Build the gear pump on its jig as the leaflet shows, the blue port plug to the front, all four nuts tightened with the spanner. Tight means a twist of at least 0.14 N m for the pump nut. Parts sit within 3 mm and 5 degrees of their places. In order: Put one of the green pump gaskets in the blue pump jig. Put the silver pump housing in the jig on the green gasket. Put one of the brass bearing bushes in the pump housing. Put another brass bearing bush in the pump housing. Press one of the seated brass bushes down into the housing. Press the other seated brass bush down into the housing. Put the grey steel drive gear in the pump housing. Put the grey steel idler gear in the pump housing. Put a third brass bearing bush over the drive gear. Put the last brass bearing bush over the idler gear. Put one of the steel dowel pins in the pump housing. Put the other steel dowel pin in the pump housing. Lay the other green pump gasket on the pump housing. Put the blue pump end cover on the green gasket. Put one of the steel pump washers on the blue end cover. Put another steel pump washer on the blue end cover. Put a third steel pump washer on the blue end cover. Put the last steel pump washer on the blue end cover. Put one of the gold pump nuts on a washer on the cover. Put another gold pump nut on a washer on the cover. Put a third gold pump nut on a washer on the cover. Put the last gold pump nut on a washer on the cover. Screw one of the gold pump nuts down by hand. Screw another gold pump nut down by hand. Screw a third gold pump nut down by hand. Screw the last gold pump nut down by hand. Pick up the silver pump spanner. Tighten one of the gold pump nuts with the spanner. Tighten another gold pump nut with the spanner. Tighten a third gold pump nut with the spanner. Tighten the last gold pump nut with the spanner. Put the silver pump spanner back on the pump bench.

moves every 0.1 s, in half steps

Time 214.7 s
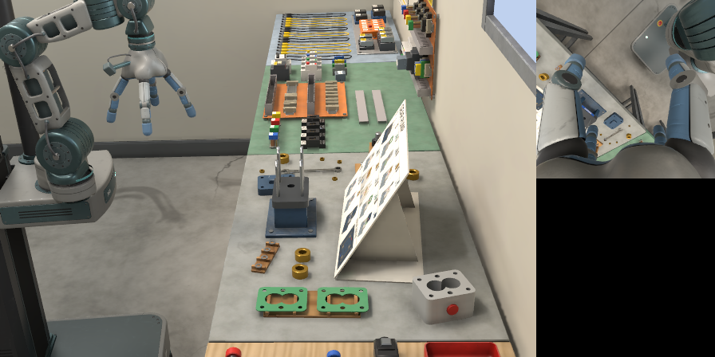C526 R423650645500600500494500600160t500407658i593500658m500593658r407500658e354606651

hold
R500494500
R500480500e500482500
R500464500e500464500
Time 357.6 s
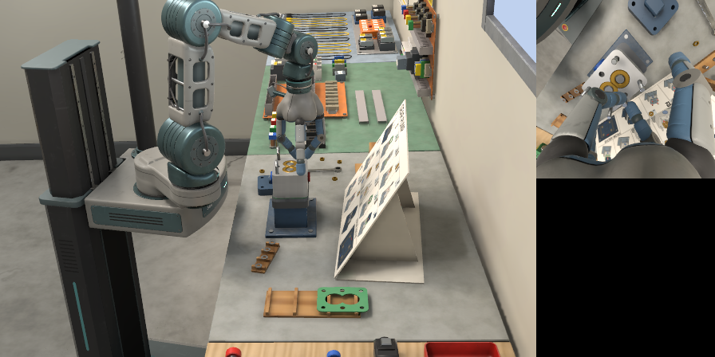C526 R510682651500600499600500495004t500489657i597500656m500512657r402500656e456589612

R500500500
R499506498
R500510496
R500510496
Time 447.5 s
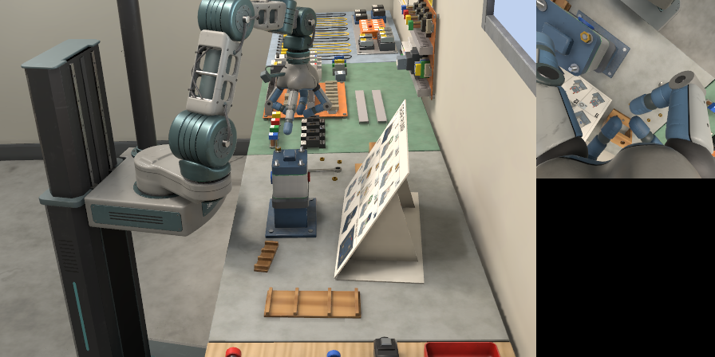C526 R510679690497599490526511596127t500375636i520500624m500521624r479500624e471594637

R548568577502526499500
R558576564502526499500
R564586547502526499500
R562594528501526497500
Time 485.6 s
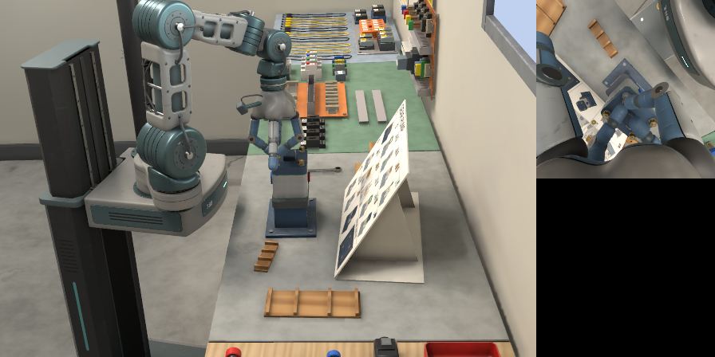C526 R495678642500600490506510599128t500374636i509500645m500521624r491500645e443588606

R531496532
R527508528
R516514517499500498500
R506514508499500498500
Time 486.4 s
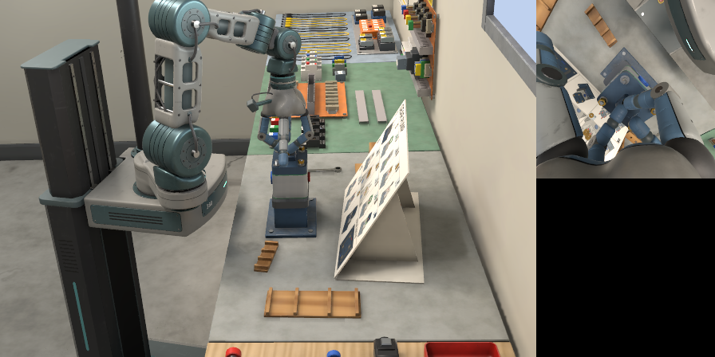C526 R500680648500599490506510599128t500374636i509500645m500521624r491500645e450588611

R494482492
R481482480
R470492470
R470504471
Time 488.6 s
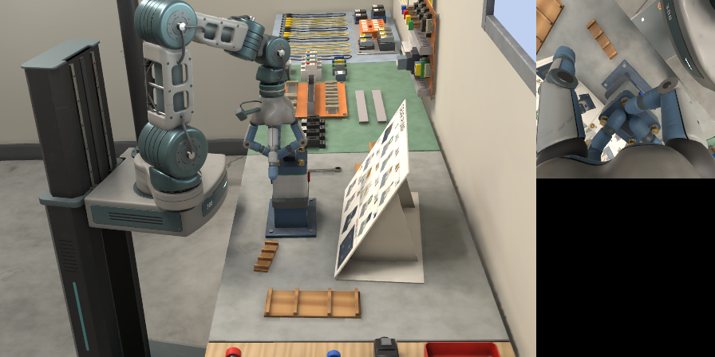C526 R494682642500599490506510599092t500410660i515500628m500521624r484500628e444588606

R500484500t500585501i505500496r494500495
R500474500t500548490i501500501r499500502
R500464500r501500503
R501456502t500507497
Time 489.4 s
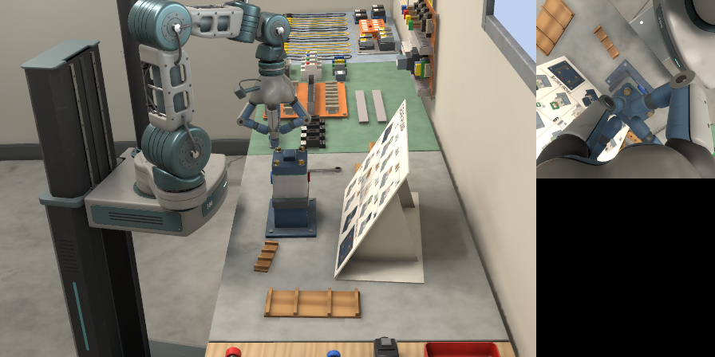C526 R494669642499599490506510599002t500500657i521500624m500521624r479500624e441588603

R500496500
hold
hold
Rt500495501i502500504m500502504r498500504
Rt500472508i515500521m500515521r485500521
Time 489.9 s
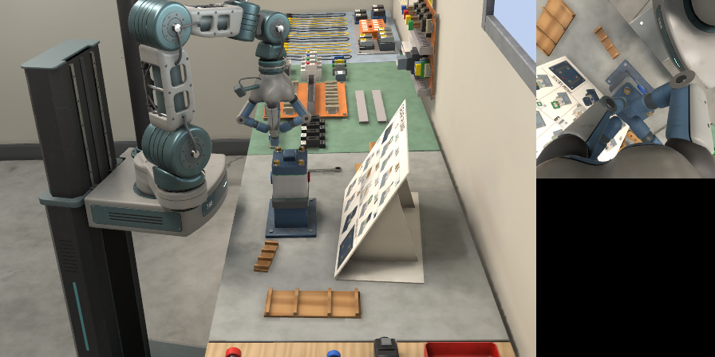C526 R494668642499599490506510599003t500499658i521500625m500521625r479500625e442588603

Rt500445509i542500534m500543534r458500534
Rt500428502i559500529m500560529r440500529
Rt500439494i553500514m500553514r447500514
Rt500459490
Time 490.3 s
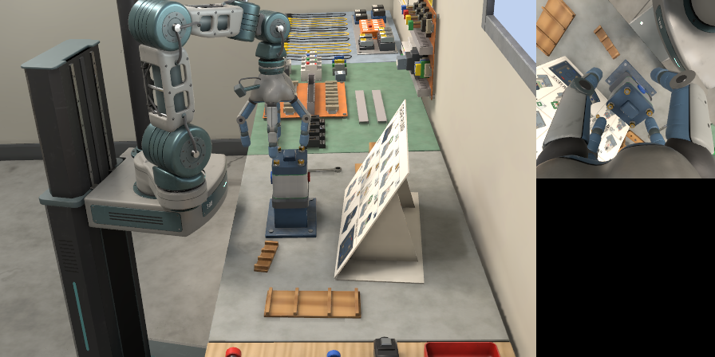C526 R494668642499599490506511599130t500426664i575500660m500575661r425500660e442588603

Ri519500497m500518497r481500497
hold
hold
Rt500506500i495500501m500497500r503500500
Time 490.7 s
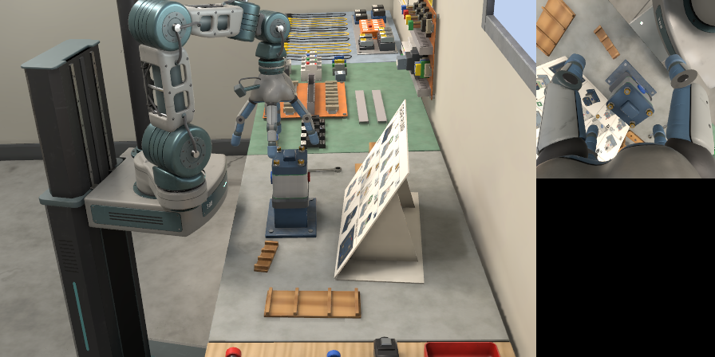C526 R494668642499599490506511599160t500407658i593500657m500592658r407500658e442588603

Rt500526506i481500506m500481506r519500506
Rt500535507i481500506m500481506r519500506
Rt500535503i481500504m500481504r519500504
Rt500533500i480500503m500480503r520500503
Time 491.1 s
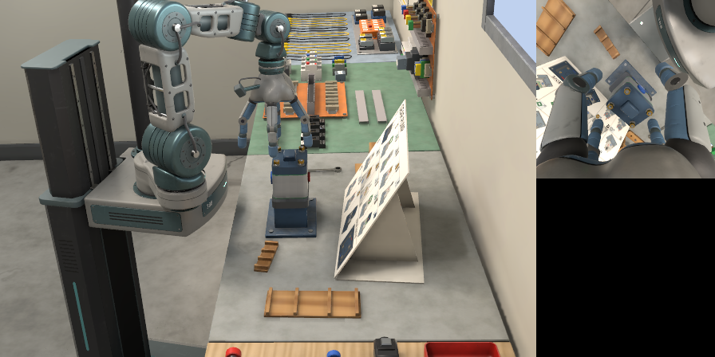C526 R494668642499599490506510599114t500441664i574500663m500574663r425500663e442588603

Rt500529498i480500502m500480502r520500502
Rt500524498i480500501m500480501r520500501
Rt500523496i480500500m500480500r520500500
Rt500520495i480500498m500480498r520500498
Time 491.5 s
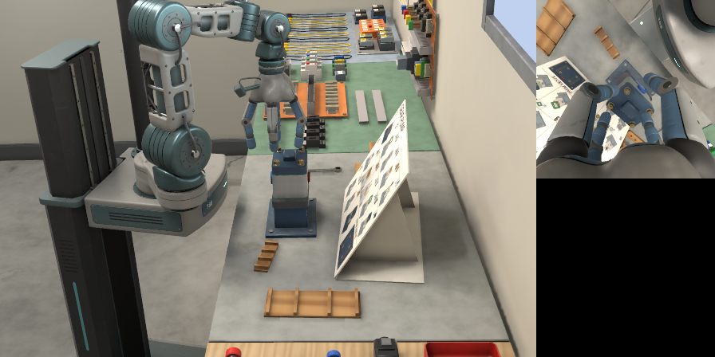C526 R494668642499599490506510599057t500475661i550500665m500551665r449500665e442588603

Ri481500497m500481497r519500497
Ri482500497m500481497r518500497
Ri485500497m500484497r515500497
R500500500500496500500i480500495m500480495r520500495
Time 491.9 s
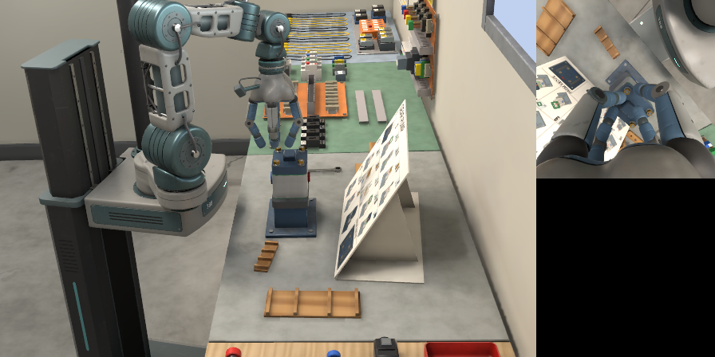C526 R494668642499599490506510599021t500488658i529500662m500528662r471500662e442588603

R500500500501482502500i483500496m500483496r517500496
R500500500500468504500m500488497r513500497
R500500500500460504500t500504498i492500496m500491496r508500496
R500500500502458504500t500501500i498500499m500498499r503500499
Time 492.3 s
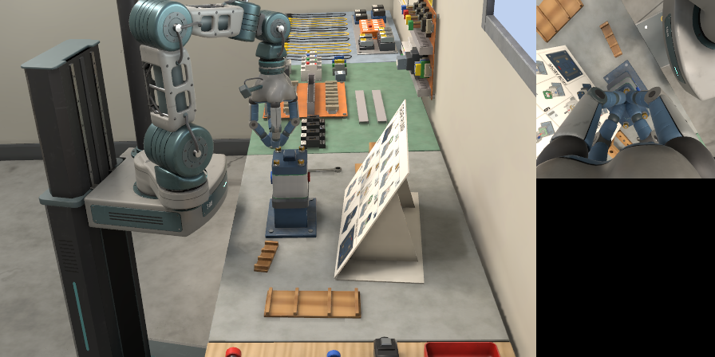C526 R494669642499599489485510598004t500489657i513500658m500512658r487500658e442588603

R500500500502458504500
R500502500502458504500i499500500
R500506500503458501500
R500506500504458500500
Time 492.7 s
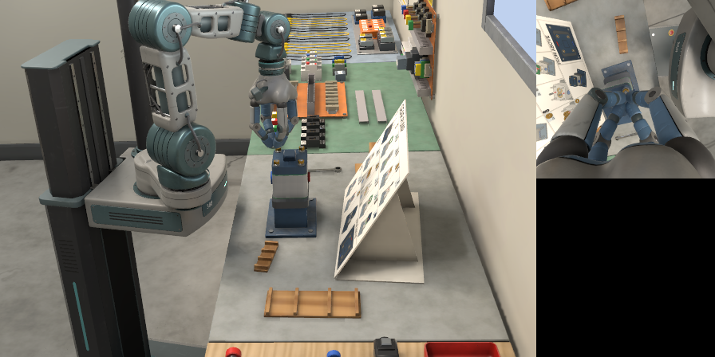C526 R494669642500600491455508589005t500488658i513500658m500512658r487500658e441588602

R500506500507458501500
R500508500507458501500
R499510498506458499500
R499510498506458498500
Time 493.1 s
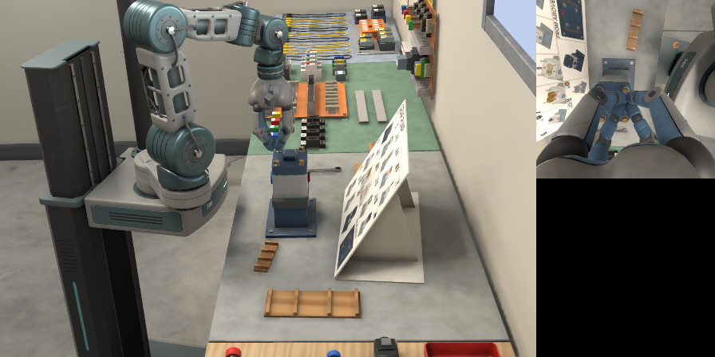C526 R494671642502600496429504571005t500488658i513500658m500512658r487500658e439588600

R499512498506458498500
R500514500506458498500
R502514499507460497500
R499514498506460498500
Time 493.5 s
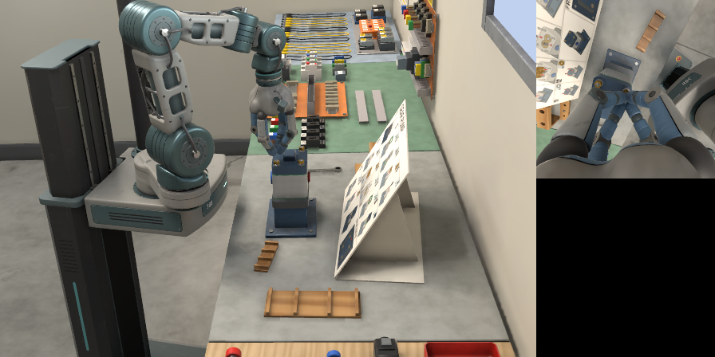C526 R494674642504600501411503545005t500488658i513500658m500512658r487500658e437588599

R499514498505458496500
R500512500503458497500
R500510500503458497500
R500508500500458496500
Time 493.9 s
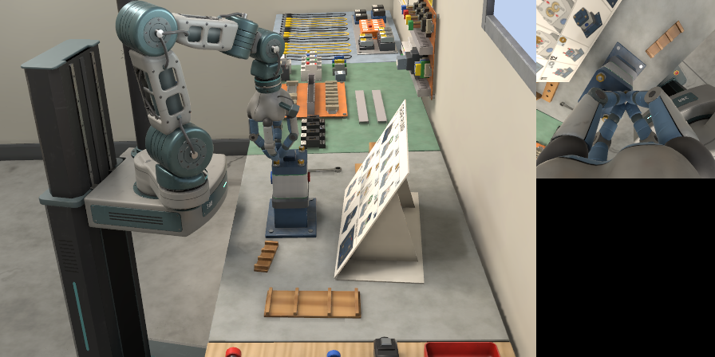C526 R494677642505600505401504515005t500488658i513500658m500512658r487500658e435588598

R500504500500458496500
R500502500499458498500
R500506500497460499500
R500512500497470497500
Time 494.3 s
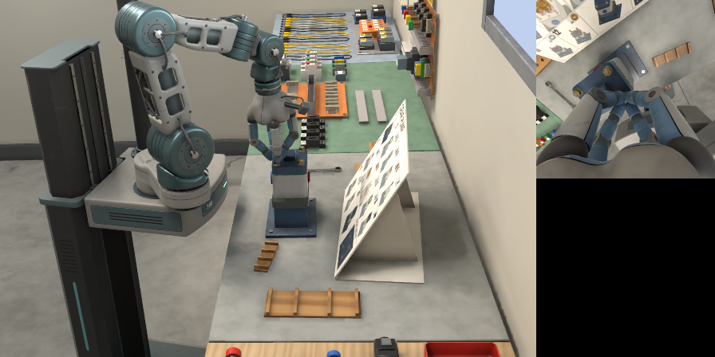C526 R494678642505600506401506484005t500488658i513500658m500512658r487500658e435589598

R500516500502524499500e501496508
R500514500506582504500
R499508498508610508500
R501506502508616508500
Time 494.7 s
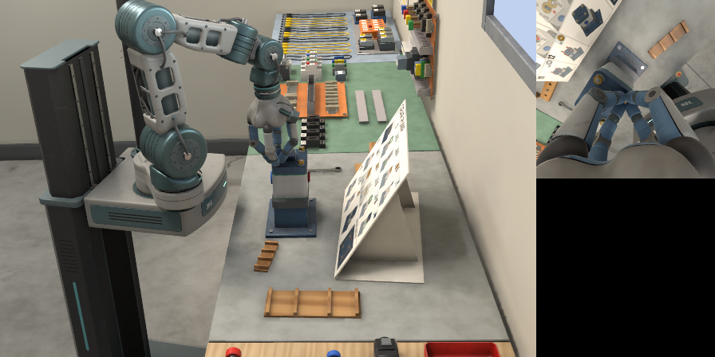C526 R494680642506600506404504528005t500488658i513500658m500512658r487500658e435588599

R501506502508618508500i497500499
R500506500508618508500
R500506500508616508500
R501506502508616508500m500498499
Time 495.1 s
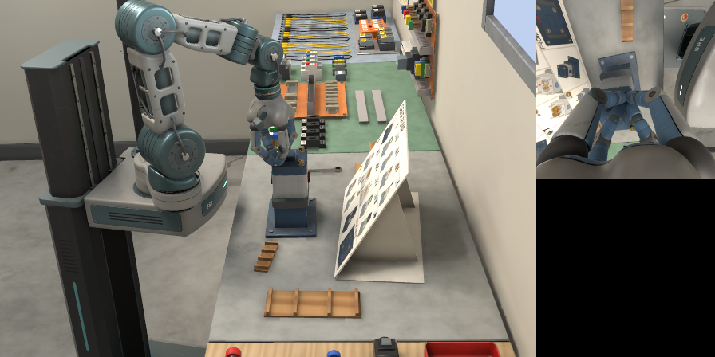C526 R494680642507600506458497591005t500488658i513500658m500512658r487500658e435588600

R501506502508618508500t500501499i496500499r502500499e498498512
R501506502508618509500
R499504503508616508500r503500499
R501506502508616508500
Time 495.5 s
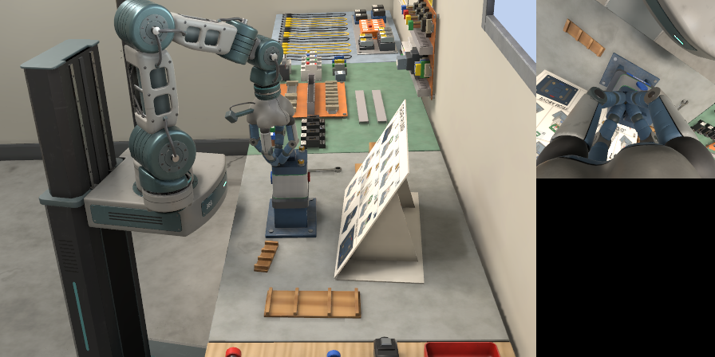C526 R494680642506600506542492590005t500488657i513500658m500512658r487500658e434588601

R501506502508618508500i496500498
R500504500508618508500i495500498r504500499
R500504500508616508500m500497499
R501506502508616508500
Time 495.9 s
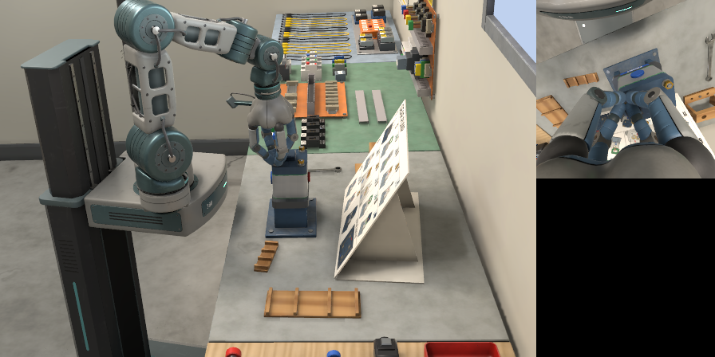C526 R494680642506600506596492527005t500488657i512500658m500512658r487500658e434588602

R501506502508618508500i495500498r504500498e495502513
R501506502508618508500t500502500r505500498
R499506503509616507500
R501506502509616507500r505500498
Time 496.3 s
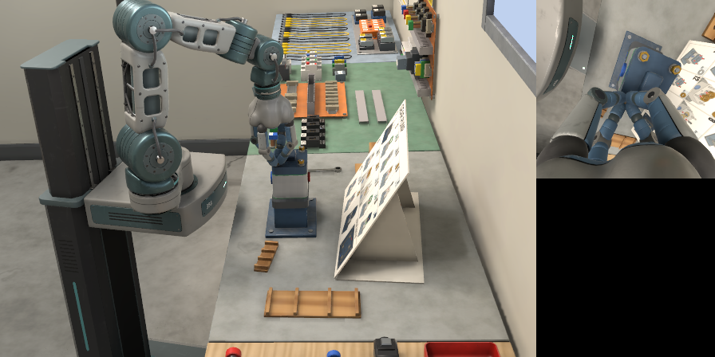C526 R494680642506600506583498445005t500488658i512500658m500512658r487500658e433588604

R501506502508618508500t500502499
R501506502508618508500
R501506502508616508500i495500497r506500497e504500498
R501506502508616508500
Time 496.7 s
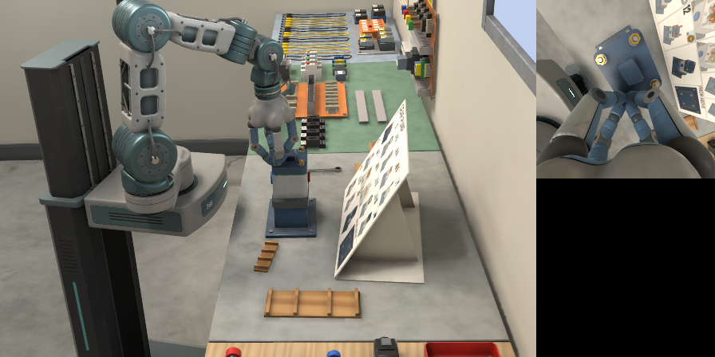C526 R494680642506600506512505401004t500489658i512500658m500512658r487500658e432588604

R501506502508616508500m500497498r506500497
R501506502507610506500
R501506502504570505500r506500497
Ri497500499m500496499
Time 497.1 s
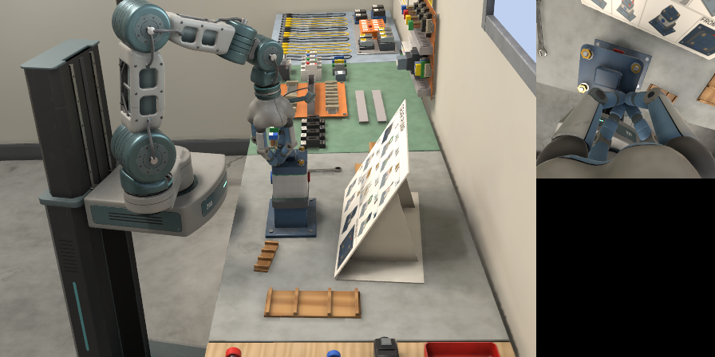C526 R494680642506600506444508418004t500489657i510500656m500512657r488500658e432588605

Rr506500497
R500506500500502500500t500501499i499500500
Rt500500499
Ri501500500m500496498
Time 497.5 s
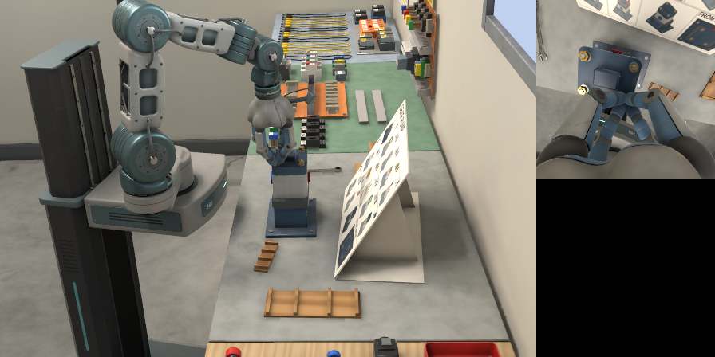C526 R494680642506600506442508419004t500489657i509500656m500512658r490500657e432588605

R501504502500492500500
R501492502497452497500t500499501i501500501r503500499
R501482502495408493500t500498500i501500500r501500499
R500484500495388493500t500502499i496500498m500494497r504500498
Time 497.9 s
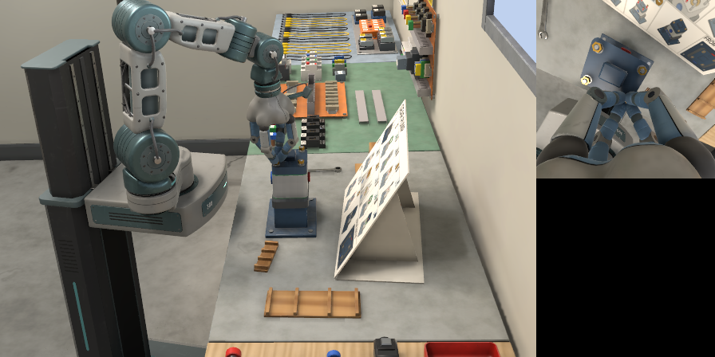C526 R494678642506600506473508404005t500487657i511500657m500512658r490500657e432588603

R499494498493384494500t500501500i501500500m500500499r498500501
R500498500492384492500i501500501m500500499
R501500502492384492500i500500501m500499500
R500500500492384492500
